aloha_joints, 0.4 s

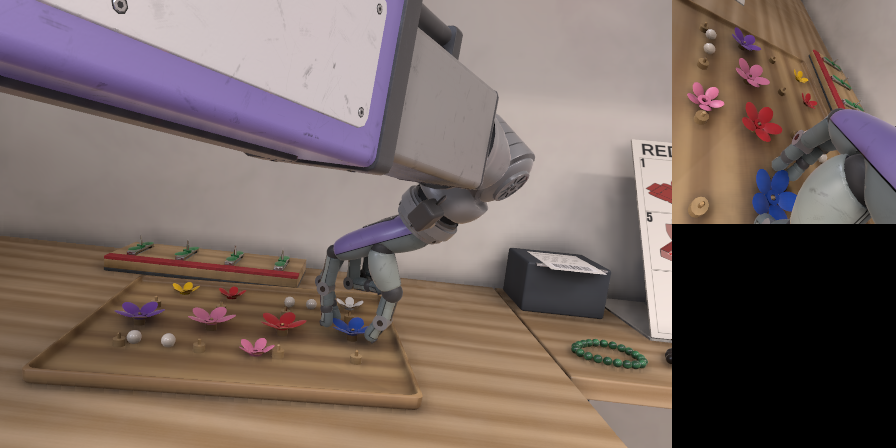R joints 25 82 134 41 -85 -97, 635 -135 27, 2 6 -100, 38 92 6, 39, tips 15 20 122, 24 74 123, 6 75 123, -8 31 77, -18 32 69. Torso joints 627. Base. Camera 77 -215 225, 97 18 -16, 20 -98 9
[0.434, 1.429, 0.134, 0.711, -1.489, -1.696, 0.42, 0.015, 0.020, 0.122, 0.024, 0.074, 0.123, 0.006, 0.075, 0.123, -0.008, 0.031, 0.077, -0.018, 0.032, 0.069, 0.627, 0.000, 0.000, 0.000]

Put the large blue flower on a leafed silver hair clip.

[0.433, 1.438, 0.133, 0.710, -1.495, -1.690, 0.40, 0.015, 0.021, 0.122, 0.023, 0.074, 0.123, 0.006, 0.074, 0.123, -0.008, 0.030, 0.076, -0.018, 0.032, 0.070, 0.627, 0.000, 0.000, 0.000]
